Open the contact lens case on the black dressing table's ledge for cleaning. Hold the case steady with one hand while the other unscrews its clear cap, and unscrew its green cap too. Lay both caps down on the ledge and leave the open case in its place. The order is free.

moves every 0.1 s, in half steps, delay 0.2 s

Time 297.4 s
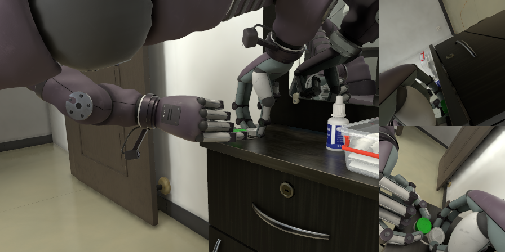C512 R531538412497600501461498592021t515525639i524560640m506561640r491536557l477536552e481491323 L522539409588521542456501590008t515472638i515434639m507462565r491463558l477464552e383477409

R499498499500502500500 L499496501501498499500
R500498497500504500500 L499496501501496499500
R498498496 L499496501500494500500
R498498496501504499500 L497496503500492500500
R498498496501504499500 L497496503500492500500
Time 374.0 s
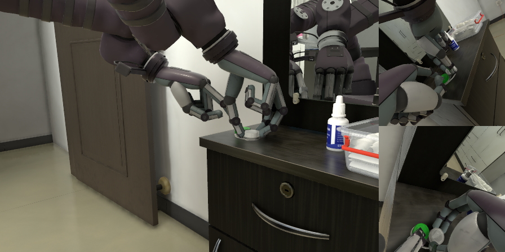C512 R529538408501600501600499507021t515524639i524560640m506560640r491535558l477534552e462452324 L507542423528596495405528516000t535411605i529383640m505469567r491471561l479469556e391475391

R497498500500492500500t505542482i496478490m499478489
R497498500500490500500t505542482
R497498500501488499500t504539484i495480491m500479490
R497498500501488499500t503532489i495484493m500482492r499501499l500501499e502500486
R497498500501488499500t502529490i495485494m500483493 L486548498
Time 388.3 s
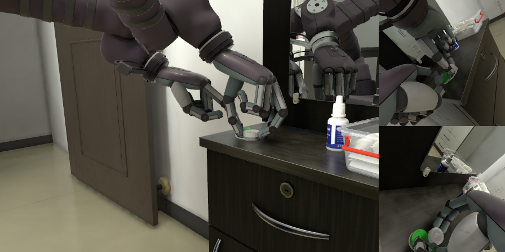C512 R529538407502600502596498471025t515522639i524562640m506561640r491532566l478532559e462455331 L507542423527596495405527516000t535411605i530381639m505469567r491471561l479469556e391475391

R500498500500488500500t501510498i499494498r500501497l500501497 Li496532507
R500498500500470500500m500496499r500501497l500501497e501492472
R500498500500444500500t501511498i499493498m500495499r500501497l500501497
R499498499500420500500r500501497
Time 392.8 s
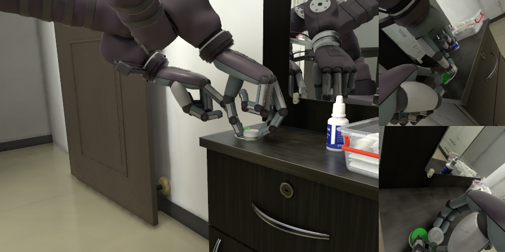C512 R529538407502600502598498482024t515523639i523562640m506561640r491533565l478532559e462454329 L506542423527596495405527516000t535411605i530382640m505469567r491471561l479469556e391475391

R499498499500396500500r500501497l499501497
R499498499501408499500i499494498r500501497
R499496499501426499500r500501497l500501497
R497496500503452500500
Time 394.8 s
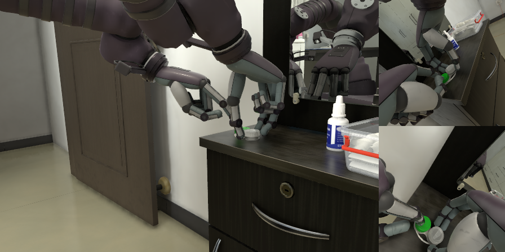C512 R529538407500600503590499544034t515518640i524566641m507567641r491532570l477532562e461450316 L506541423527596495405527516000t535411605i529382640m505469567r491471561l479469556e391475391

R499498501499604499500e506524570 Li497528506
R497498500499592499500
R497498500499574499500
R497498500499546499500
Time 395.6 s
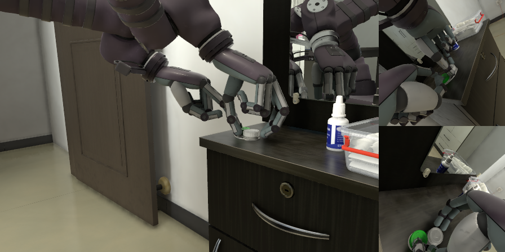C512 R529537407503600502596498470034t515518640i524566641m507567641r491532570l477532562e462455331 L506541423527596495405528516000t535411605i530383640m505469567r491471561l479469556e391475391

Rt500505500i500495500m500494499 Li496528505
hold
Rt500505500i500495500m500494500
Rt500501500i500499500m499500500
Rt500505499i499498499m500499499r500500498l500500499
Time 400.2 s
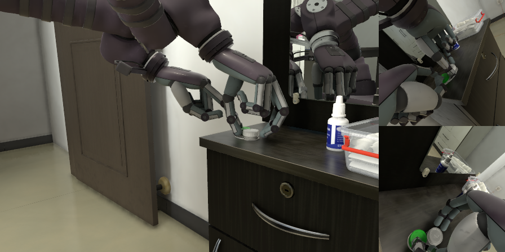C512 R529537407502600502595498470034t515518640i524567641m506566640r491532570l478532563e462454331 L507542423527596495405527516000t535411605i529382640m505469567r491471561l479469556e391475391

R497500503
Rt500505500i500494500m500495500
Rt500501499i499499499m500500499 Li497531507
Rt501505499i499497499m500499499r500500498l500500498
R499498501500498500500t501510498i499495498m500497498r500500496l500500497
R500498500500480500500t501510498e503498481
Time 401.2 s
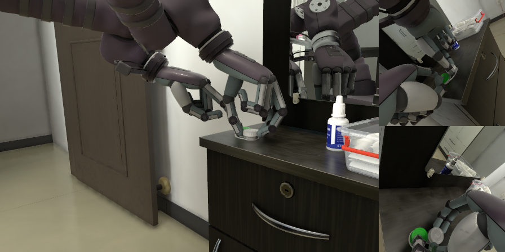C512 R529538407502600502598498482023t515523639i524561641m506560640r491532565l478532559e462454329 L506542423527596495405527516000t535411605i529382640m505469567r491471561l479469556e391475391

R499498499500394500500r500501497l500501497
R499498499501406499500e504496445
R497498500501426499500r500501497l500501498
R499496501503452500500 Li497532506
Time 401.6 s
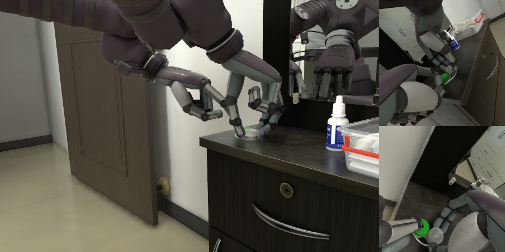C512 R529538407500600502591499542023t515523639i524561641m506560640r491534560l478533554e461450317 L507542423527596495405527516000t535411605i530382640m505469567r491471561l479469556e391475391

Rm500495498r500502498l499501498
R500494500
R497494500
hold
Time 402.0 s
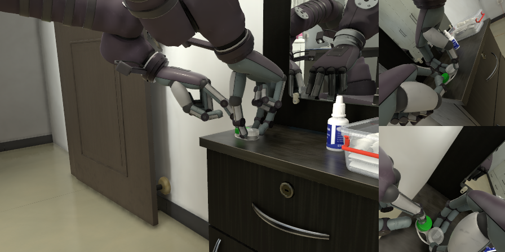C512 R529537407500600503580498560023t514523639i524561641m507561640r491535558l477534553e462451314 L507542423527596495405527516000t535411605i530382640m505469567r491471561l479469556e391475391

R497496500
hold
Li497531506
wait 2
R499496499
R497494500
R497492500 Li498531507
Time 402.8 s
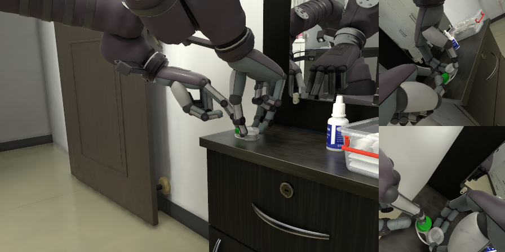C512 R529537407500600503580498560023t514523639i524561641m507561640r491536558l477534552e462451314 L507542423527596495405527516000t535411605i529382640m505469567r491471561l479469556e391475391

R497492500
hold
hold
hold
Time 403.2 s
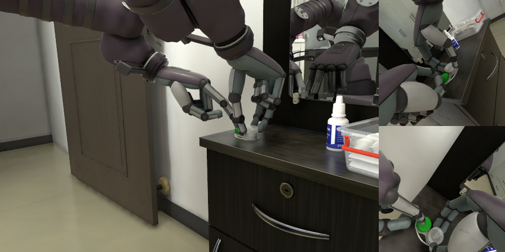C512 R528536407500600503580498560023t514523639i524561641m507560640r491536558l477534552e461450314 L506542423527596495405527516000t535411605i530382640m505469567r491471561l479469556e391475391

R500498500 Li497531506
hold
R500496500
R499492499
R500486497500502500500
R501482493500506500500
R505480486500510500500 Li497530506
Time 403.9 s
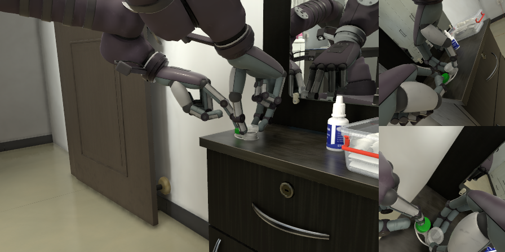C512 R528535407499600503580498560023t514523639i524561641m507560640r491536558l477534552e461450314 L507541423527596495405527516000t535411605i530383640m505469567r491471561l479469556e391475391

R509482476499512499500t502510498i499494498m499494497l500501500
R514488467499512499500 L486542498
R518492459499512499500 L487538496
R520498454500512500500 L489534498
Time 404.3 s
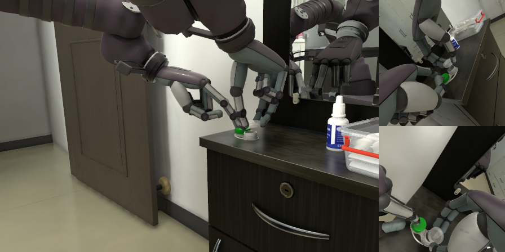C512 R529533405500600503582498557023t515523639i524561641m506560640r491536558l477535552e460449313 L507541423527596495405527516000t535411605i530383640m505469567r491471561l479469556e391475391

R522504449500512500500 L489530498
R522508449500512500500 L490524496
R519514452500512500500 L490520496i497529506
R515518460500512500500 L491516498
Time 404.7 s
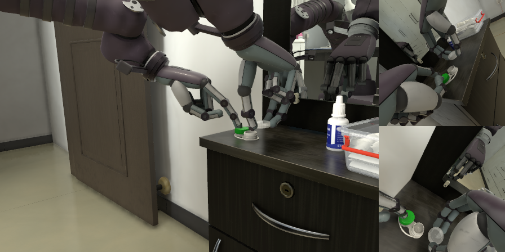C512 R533533397500600503586498550023t515523639i524561641m506560639r491536558l477535552e458446310 L507541423526596495405527516000t535411605i529383640m505469567r491471561l479469556e391475391

R512522465 L491514498i497526505
R510522477t500511498m500496498 L494512497
R505522486 L494510497
R501518493 L494508497i498517503
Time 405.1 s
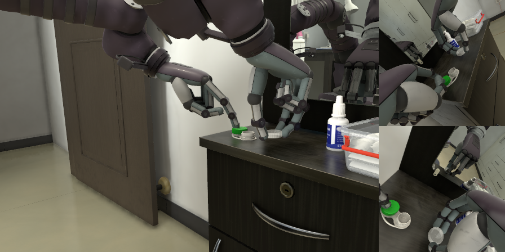C512 R536535391500600503589499545023t515523639i524561641m506560639r491536558l477535552e457446309 L507540423525597495405525516000t535411605i529390643m505469567r491471561l479469556e391476390

R500514497 L494506497i499513502
L496504499i499510501
L497500497i499508501
L496492499i499506501
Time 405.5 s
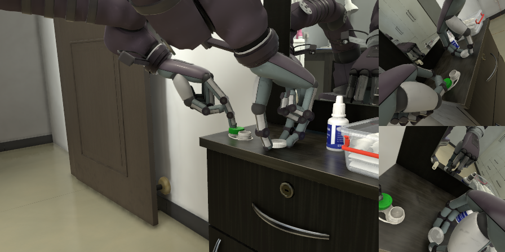C512 R537539390500600503589498545023t515523639i524561641m506560639r491536558l477535552e458447309 L507538423523597495404523516000t535412605i528397644m505469567r491471561l479469556e392476390

L493482499i500499501
Rt500505499i500497499m500498499 L486474501i501497500
Rt501500500i500500501m500499500 L480468501i501494499
Rt500498500i500502500m500502500 L472466504i501489497
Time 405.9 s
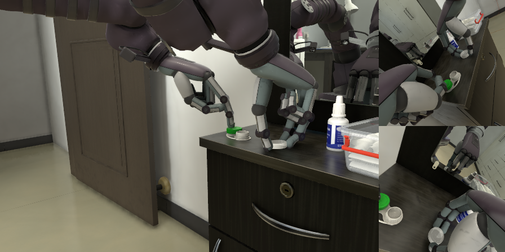C512 R537539390500600503589499545023t515523639i524561641m506560639r491536558l477535552e458447309 L507537423520598496404520517000t535412606i527400645m505469567r491471561l479469556e392477389

Rt500496500i500504500m500504500 L463470505i501488497
Rt500495500i500505499m500505500 L455474508i501490497
Rm500503500 L445478507
R499496499m500501500 L444484508
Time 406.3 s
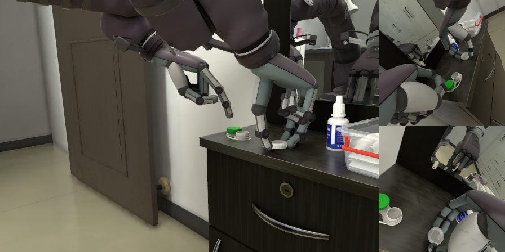C512 R537539390500600503589499545027t515521639i524564641m506562639r491536558l477535552e458447309 L503533423519598497403519517000t535412605i529388642m505469567r491471561l479469556e390471389

R499490499t500496500 L447488508i500499499
R499478499e498500493 L459492506
R497466500r500499502l500499502 L475494504
R497462500t500500501m500501500r500498506l500498505
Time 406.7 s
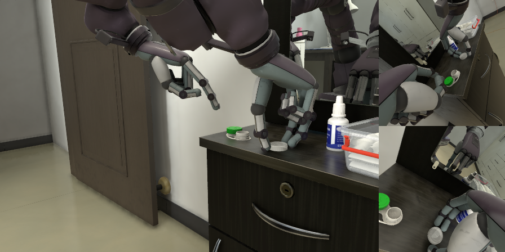C512 R537538390500600503589499545035t515517639i524567640m506565639r491536558l477535552e458447308 L494530425519598497403519517000t535412605i529383640m505469567r491471561l479469556e383460389

R499466499m500501501r500496508l501497507
R499476499t500501500r500497508l501498507
R499486499m500501501r500499506
Rr500500504l500499503
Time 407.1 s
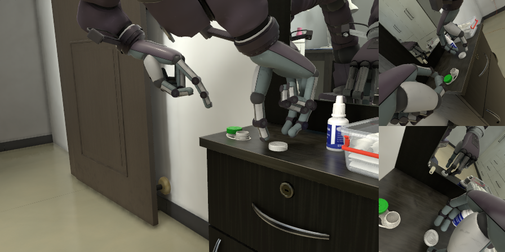C512 R537534390500600503589498545036t515516640i524567640m506566640r491533563l477533557e457446307 L492529425519598497403519517000t535412605i529383640m505469567r491471561l479469556e382459389

hold
hold
R484496523500508500500m500501500 L492498500
R473494548500516500500 L485496502
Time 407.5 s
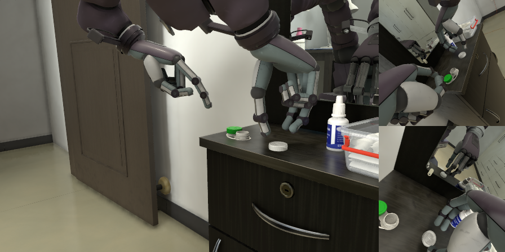C512 R537532390500600503589499545035t515517639i524567640m506567641r491532570l478531562e456445307 L492529425519598497403519517000t535412605i529383640m505469567r491471561l479469556e382459389

R456494576500526500500 L475494504
R450494587500534500500 L468492506
R449494589501540499500 L468492506
R452494583501542499500 L473494503e489484498
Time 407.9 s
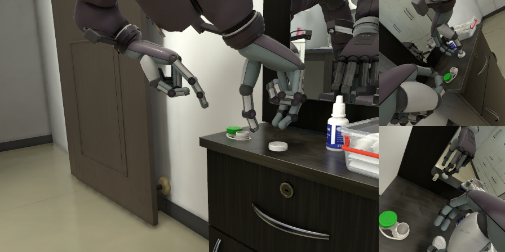C512 R533532397500600503593499537036t515517639i524567640m506568641r491532570l478531562e457446311 L490529426519598497403519517000t535412605i529383640m505469567r491471561l479469556e381457389

R461498570500542497500
R466500558499540499500 L492498500
R474502544500538500500e515526554
R480502531500536500500 L497498500
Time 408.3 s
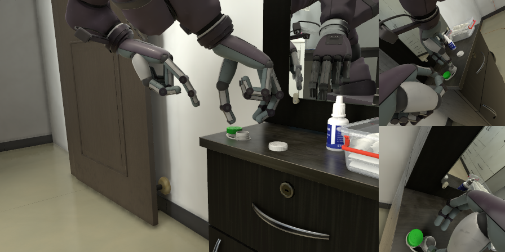C512 R526531410501600503599498514036t515517639i524567640m506568641r491532570l478531562e458448321 L486529426519598497403519517000t535412605i529383640m505469567r491471561l479469556e378454389

R487504518500532500500
R491504510500526500500
hold
R496500502500508500500
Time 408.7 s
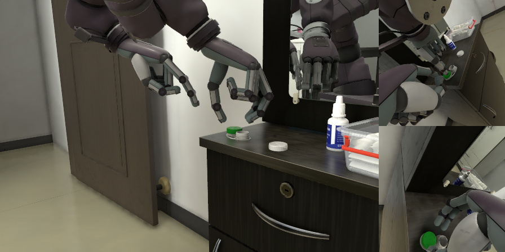C512 R523532415502600503600499493036t515517639i524567640m506568641r491532570l478531562e460452330 L486529426519598497403519517000t535412605i529383640m505469567r491471561l479469556e378454389

hold
hold
hold
R500504500
R500510500
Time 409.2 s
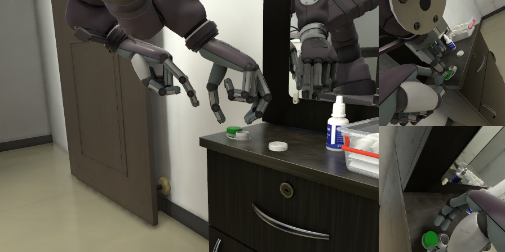C512 R522533416502600503599499489036t515517639i524567640m506568641r491532570l478531562e460452331 L486529426519598497403519517000t535412605i529383640m505469567r491471561l479469556e378454389

R499518499
R497522500
R497522500
R497518500t500505500i500496500m500495500
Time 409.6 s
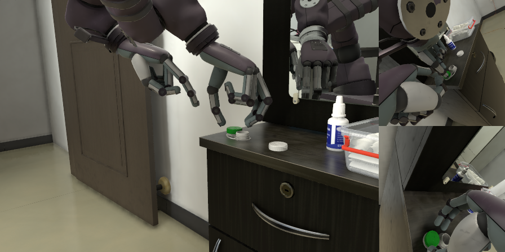C512 R522535416502600503599499489036t515517639i524567640m506568641r491532570l478531562e461453331 L486529426519598497403519517000t535412605i529383640m505469567r491471561l479469556e378454389

hold
R497504500i500496500m500495500
Rt500504500i500496500m500495500
Rt500499500i500499500m501500500
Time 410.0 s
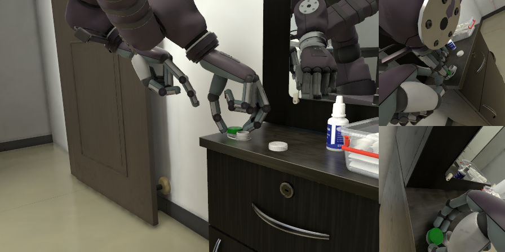C512 R522538416502600503599499489027t515521639i524563640m506563641r491532570l478531562e461454332 L486529426519598497403519517000t535412605i529383640m505469567r491471561l479469556e378454389

Rt501505499i499498499m500498498r500500499
Rt501511498i499496499m500496498r500500497l500501497
Rt501515497i499494498m500493497r500500496
Rr500500496l500500497
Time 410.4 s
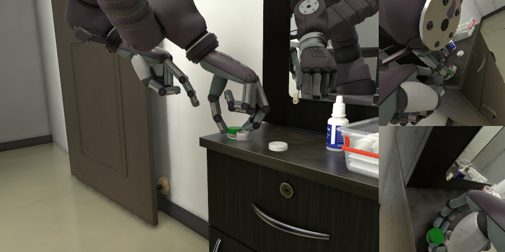C512 R522538416502600503599499489024t515523639i524562640m506561640r491532569l478532562e461454332 L486529426519598497403519517000t535412605i529383640m505469567r491471561l479469556e378454389

Rt501514497i499492498m500492498r500501496l500501497
Rr500501496l500501497
Rr500501497l500501497
Rm499492497r500501497l500501497
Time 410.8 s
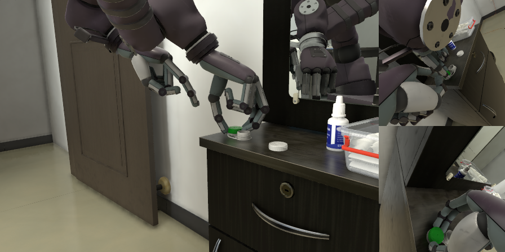C512 R522538416502600503599499489023t515524639i524561640m507560640r491533563l478533557e461454332 L486529426519598497403519517000t535412605i529383640m505469567r491471561l479469556e378454389

hold
R499498499500498500500r500501497l500501497
R503496494500482500500
R507496490500464500500
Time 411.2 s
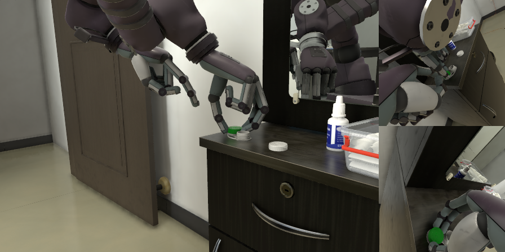C512 R522538416502600503599499490022t515523639i524561640m506560641r491534560l478534554e461454332 L486529426519598497403519517000t535412605i529383640m505469567r491471561l479469556e378454389

R512496484500440500500m500493497r500502499l499501499
R515496484500424500500
R517496481501412499500e505492432
R516496482501408499500e508500434
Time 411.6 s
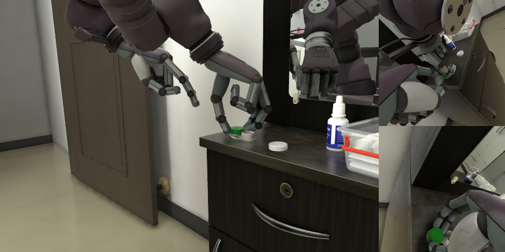C512 R524538414500600503599499516022t515523639i524561640m506560640r491536558l477535552e461452325 L486529426519598497403519517000t535412605i529383640m505469567r491471561l479469556e378454389

R513496482501406499500e514508440
R512494484501408499500e527524443
R512494487501410499500e540544444
R512496489501412499500e554570446
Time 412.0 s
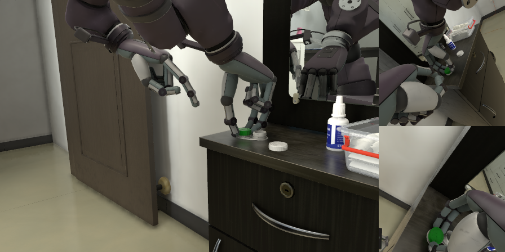C512 R526538411499600502578499563022t515523639i524561640m506560640r491536558l477535552e463452315 L486529426519598497403519517000t535412605i529383640m505469567r491471561l479469556e378454389

R512496489500412500500e563592452
R509496490500410500500e566610460
R507496490501406501500
R505498491503404500500
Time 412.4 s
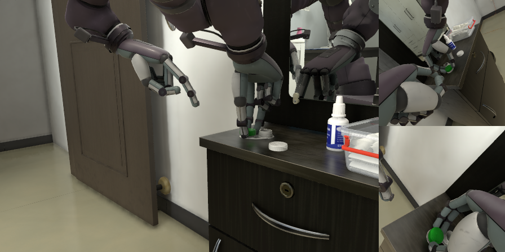C512 R528538410498600501545499589022t515523639i524561640m506560640r491536558l477535552e469460309 L486529426519598497403519517000t535412605i529383640m505469567r491471561l479469556e378454389

R504498493503406500500
R501500496500412500500
R500500497500422500500
R499500499500434500500
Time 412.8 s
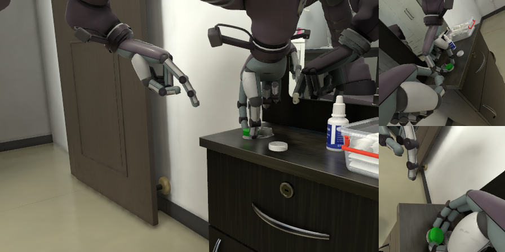C512 R530538409498600501490499599022t515523639i524561640m506560640r491536558l477535552e480482309 L486529426519598497403519517000t535412605i529383640m505469567r491471561l479469556e378454389

R496498499500454500500
hold
hold
R499498499
